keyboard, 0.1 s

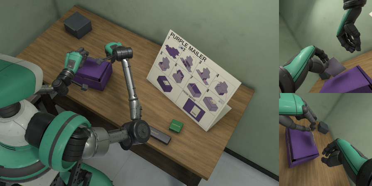R -141 1137 931, -7 99 14, -43 -16 89, 8, tips 15 35 125, 21 58 126, 4 58 125, -12 59 122, -28 61 109. L -265 1120 934, 25 60 76, -18 80 -57, 0, tips 16 -43 121, 23 -58 124, 6 -58 124, -10 -41 57, -22 -41 51. Base. Camera 2103, 0 84 54, 100 0 0

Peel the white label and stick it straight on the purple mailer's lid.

R> x1 L> d1 s1 z7 thumb 0 4 1 index 0 -1 1 middle 0 -2 1 ring 0 0 2 little 0 1 3
